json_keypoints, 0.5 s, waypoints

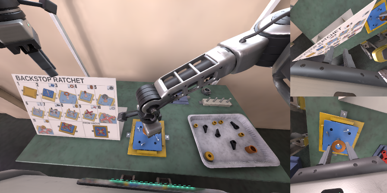R 276 5 95, 0 0 -100, 91 42 0, 43. L 345 304 332, 0 0 -100, -73 -68 0, 30. Base. Head 4 50. Camera 117 5 501, 64 4 -77, 7 -100 0
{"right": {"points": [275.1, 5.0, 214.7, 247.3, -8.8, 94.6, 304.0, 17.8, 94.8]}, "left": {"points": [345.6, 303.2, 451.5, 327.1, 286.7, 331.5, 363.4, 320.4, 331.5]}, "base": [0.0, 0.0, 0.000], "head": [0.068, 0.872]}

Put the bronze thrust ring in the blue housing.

{"right": {"points": [276.6, 3.2, 208.3, 253.2, -8.4, 88.2, 300.8, 14.0, 88.3]}, "left": {"points": [345.6, 303.6, 451.5, 327.1, 286.8, 331.5, 363.4, 320.6, 331.4]}, "base": [0.0, 0.1, 0.000], "head": [0.065, 0.872]}
